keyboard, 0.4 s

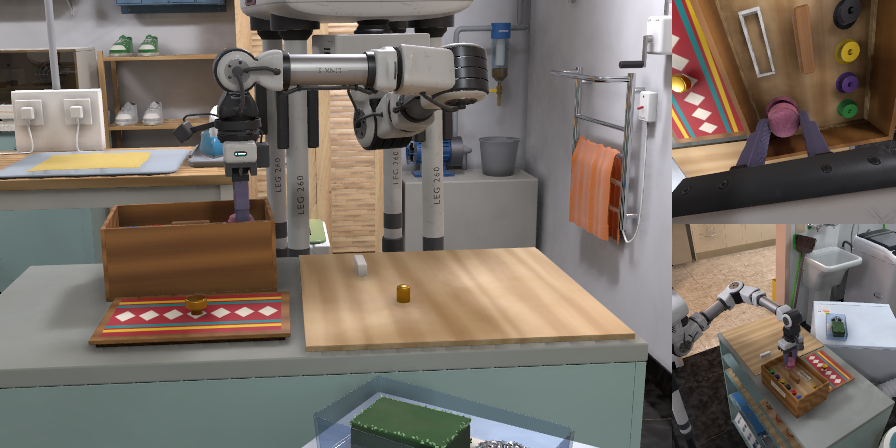R -151 279 1249, 0 100 1, -15 -1 99, 39. Base. Camera 390, 0 23 97, 100 2 0

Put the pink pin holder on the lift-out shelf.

> d1 f7 s2 x10
